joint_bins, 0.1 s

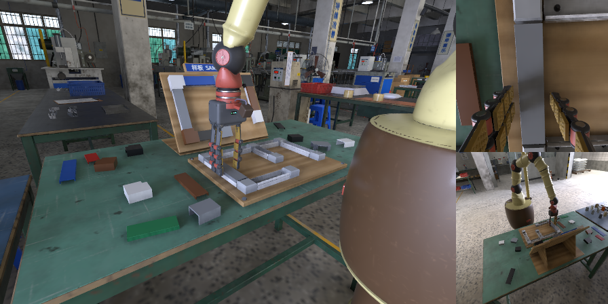R joints -19 15 44 98 0 22 34, 482 153 47, 0 0 -100, -26 -96 0, 52. Torso joints 287. Base. Camera 98 597 307, 61 -71 -36, -75 -66 2

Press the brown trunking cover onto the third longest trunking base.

128 128 128 128 128 128 128 100 128 128 128 128
